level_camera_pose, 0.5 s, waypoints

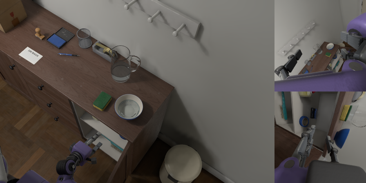R -155 1384 513, 45 50 74, 32 -86 39, 45. L -489 753 514, 91 29 28, 20 28 -94, 128. Camera 1733, 4 86 50, 100 -4 0
R461846378545550574532414539045 L378688379591529528520528406128

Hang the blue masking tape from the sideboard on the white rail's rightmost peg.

R461877378544551574533414540045 L380720382591532527519526405128
